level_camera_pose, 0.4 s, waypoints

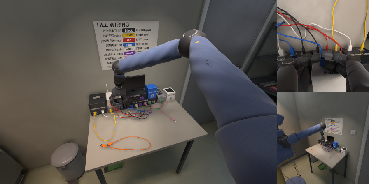R -175 594 753, -15 98 13, -97 -12 -21, 5, tips 0 -17 159, 15 6 160, -15 15 160. Base. Head -17 32. Camera 1501, 0 54 84, 100 0 0
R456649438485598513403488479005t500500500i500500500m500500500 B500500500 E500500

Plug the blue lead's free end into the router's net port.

R456649439485598513403488479000t500511493i500494495m500492495
